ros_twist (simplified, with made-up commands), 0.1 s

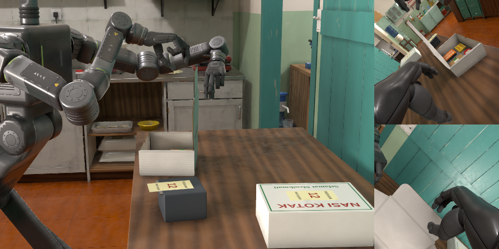R 507 39 350, 47 16 -87, 75 45 49, 29, tips 15 25 124, 23 69 125, 6 69 125, -10 40 66, -22 39 60. L 540 342 190, 2 -20 -98, -8 98 -20, 89, tips 15 6 124, 24 -99 125, 6 -99 125, -10 -40 66, -22 -39 59. Base. Camera 973 -1507 543, -27 93 -24, 96 27 -1

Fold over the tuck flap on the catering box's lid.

right_twist: {linear: {x: 0.106, y: 0.036, z: 0.030}, angular: {x: 0.33, y: -0.11, z: -0.62}}
right_gripper: {position: 0.029}
right_thumb: {thumb_x: 0.000, thumb_y: 0.000, thumb_z: 0.000}
right_index: {index_x: 0.000, index_y: 0.000, index_z: 0.000}
right_middle: {middle_x: 0.000, middle_y: 0.000, middle_z: 0.000}
right_ring: {ring_x: 0.000, ring_y: 0.000, ring_z: 0.000}
right_little: {little_x: 0.000, little_y: 0.000, little_z: 0.000}
left_twist: {linear: {x: 0.000, y: 0.000, z: 0.000}, angular: {x: 0.00, y: 0.00, z: 0.00}}
left_gripper: {position: 0.090}
left_thumb: {thumb_x: 0.000, thumb_y: 0.000, thumb_z: 0.000}
left_index: {index_x: 0.000, index_y: 0.000, index_z: 0.000}
left_middle: {middle_x: 0.000, middle_y: 0.000, middle_z: 0.000}
left_ring: {ring_x: 0.000, ring_y: 0.000, ring_z: 0.000}
left_little: {little_x: 0.000, little_y: 0.000, little_z: 0.000}
cmd_vel: {linear: {x: 0.000, y: 0.000}, angular: {z: 0.00}}
